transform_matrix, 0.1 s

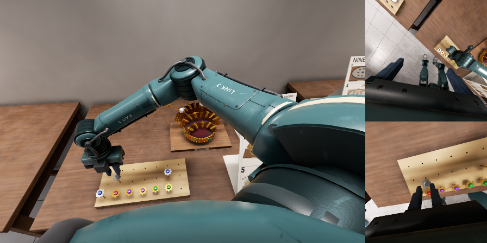R 447 6 118, -1 2 -100, -48 -88 -1, 21. L 449 201 485, 0 0 -100, 0 -100 0, 110. Base. Head -36 46. Camera 95 -47 637, 57 -41 -72, -58 -81 0
right matrix: 0.876 -0.483 -0.012 0.447 -0.483 -0.876 0.019 0.006 -0.020 -0.011 -1.000 0.118; gripper: 0.021
left matrix: 1.000 0.000 0.001 0.449 0.000 -1.000 0.000 0.201 0.001 0.000 -1.000 0.485; gripper: 0.110
base: 0.000 0.000 0.000
head: -0.622 0.798

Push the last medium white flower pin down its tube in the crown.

right matrix: 0.876 -0.482 -0.012 0.446 -0.482 -0.876 0.019 0.006 -0.020 -0.010 -1.000 0.098
left matrix: 1.000 0.000 0.001 0.450 0.000 -1.000 0.000 0.201 0.001 0.000 -1.000 0.484
head: -0.620 0.796
